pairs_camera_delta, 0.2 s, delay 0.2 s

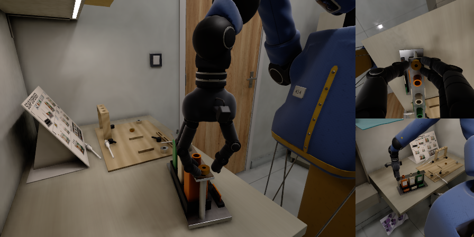R 64 104 432, -1 95 31, -99 3 -10, 26, tips 0 -25 177, 15 24 178, -15 24 178. Base. Camera 401, 0 -95 -31

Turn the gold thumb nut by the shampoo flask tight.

position x=+0 y=+0 z=+0 rotation rx=-0.1 ry=+4.3 rz=+1.2 grip=-25 thumb thumb_x=+0 thumb_y=+8 thumb_z=+0 index index_x=+0 index_y=-5 index_z=+0 middle middle_x=+0 middle_y=-9 middle_z=+0 | base forward=+0 left=+0 turn_left=+0.0
